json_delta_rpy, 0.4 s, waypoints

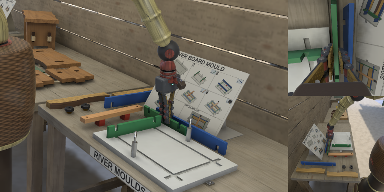R 626 -346 890, 14 -1 -99, 99 -7 14, 11. Base. Camera -473 -1311 1464, 67 67 -32, 73 -67 10

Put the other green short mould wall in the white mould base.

{"arm": {"position": {"x": -11.7, "y": -8.7, "z": 93.7}, "rotation": {"roll": 0.7, "pitch": 0.0, "yaw": -3.2}, "grip": 0.00}}
